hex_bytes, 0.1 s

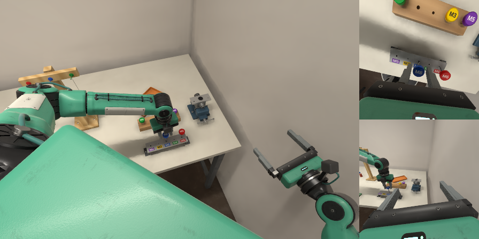R 288 513 281, -37 16 92, 89 -23 40, 110. L -65 750 457, 0 100 0, 92 0 40, 39. Camera 853, 0 81 58, 100 0 0

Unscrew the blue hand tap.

8008008008008008000008018008058007FEAA9A59
